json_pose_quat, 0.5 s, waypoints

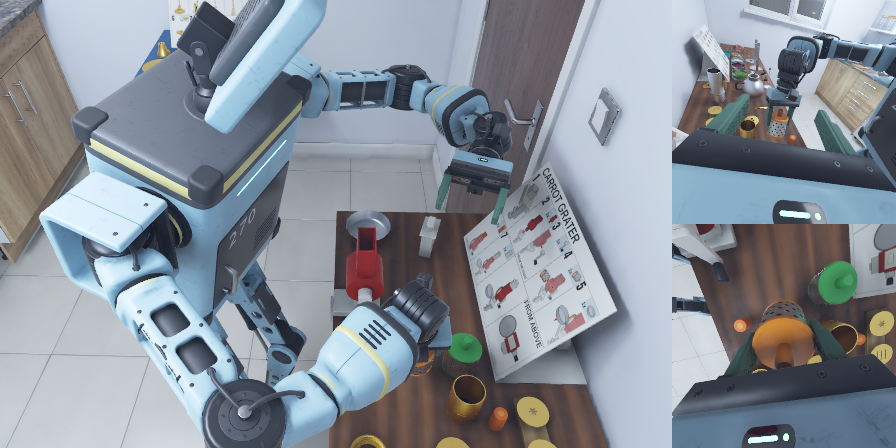R 464 -67 966, 1 28 -96, 92 38 12, 69. L 478 122 1174, 1 -99 -16, -100 -1 -1, 92. Base. Camera 528 -587 1798, -29 65 -70, 91 41 0
{"right": {"position": [0.464, -0.067, 0.966], "rotation": [0.074, -0.542, -0.829, -0.119], "gripper": 0.069}, "left": {"position": [0.478, 0.122, 1.174], "rotation": [0.451, 0.541, -0.538, 0.463], "gripper": 0.092}, "base": [0.000, 0.000, 0.000]}

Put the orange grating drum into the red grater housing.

{"right": {"position": [0.470, -0.024, 1.072], "rotation": [0.236, -0.507, -0.749, -0.355], "gripper": 0.060}, "left": {"position": [0.476, 0.120, 1.174], "rotation": [0.451, 0.540, -0.539, 0.463]}}
